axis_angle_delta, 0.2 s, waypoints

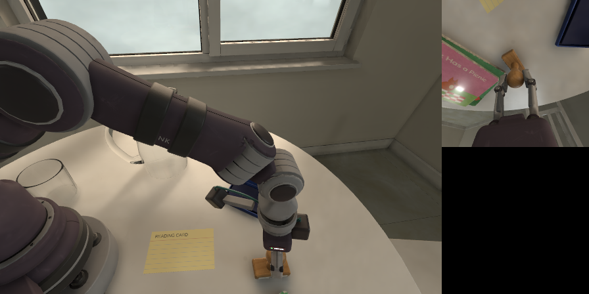R 219 -287 62, 7 -16 -98, 90 44 0, 29. Camera 68 -290 395, 61 45 -65, 60 -80 0

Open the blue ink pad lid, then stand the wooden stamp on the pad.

position: 0.4 0.4 1.9; rotation: 0.00 0.00 -1.00 2.0; gripper: 1.9
